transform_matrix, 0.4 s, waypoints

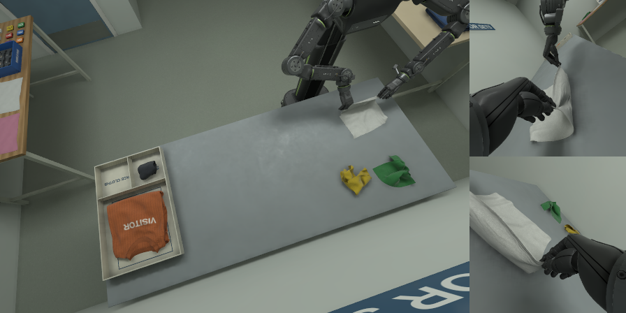R 416 -143 69, 9 1 -100, 99 12 9, 0, tips 13 44 103, 20 44 106, 3 36 104, -10 39 102, -23 40 92. L 409 90 72, 14 -35 -92, -34 86 -38, 0, tips 12 -44 103, 19 -46 107, 3 -42 107, -11 -39 102, -23 -40 92. Base. Camera 945 -894 1187, -35 3 -93, 28 96 -7
right matrix: -0.120 0.989 0.092 0.416 0.993 0.119 0.009 -0.143 -0.002 0.092 -0.996 0.069; gripper: 0.000; thumb: 0.013 0.044 0.103; index: 0.020 0.044 0.106; middle: 0.003 0.036 0.104; ring: -0.010 0.039 0.102; little: -0.023 0.040 0.092
left matrix: -0.930 -0.342 0.138 0.409 -0.369 0.860 -0.354 0.090 0.002 -0.380 -0.925 0.072; gripper: 0.000; thumb: 0.012 -0.044 0.103; index: 0.019 -0.046 0.107; middle: 0.003 -0.042 0.107; ring: -0.011 -0.039 0.102; little: -0.023 -0.040 0.092
base: 0.000 0.000 0.000

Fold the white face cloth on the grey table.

right matrix: -0.129 0.989 0.066 0.421 0.992 0.128 0.009 -0.143 0.000 0.066 -0.998 0.059; thumb: 0.020 0.080 0.075; index: 0.014 0.016 0.090; middle: 0.005 0.027 0.098
left matrix: -0.922 -0.358 0.145 0.403 -0.387 0.853 -0.350 0.090 0.001 -0.379 -0.926 0.061; thumb: 0.020 -0.081 0.075; index: 0.014 -0.016 0.090; middle: 0.005 -0.026 0.097; ring: -0.010 -0.039 0.102
